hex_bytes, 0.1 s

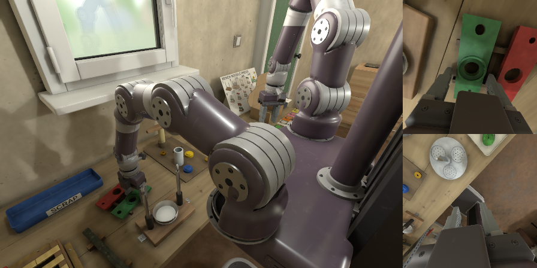R 284 393 741, 0 100 -1, 98 0 19, 42. L -257 638 546, 0 100 0, -89 0 46, 74. Base. Camera 666, 1 53 85, 100 -1 0

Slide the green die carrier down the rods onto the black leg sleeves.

8008008008008008008C4800800800800800800A35800800800
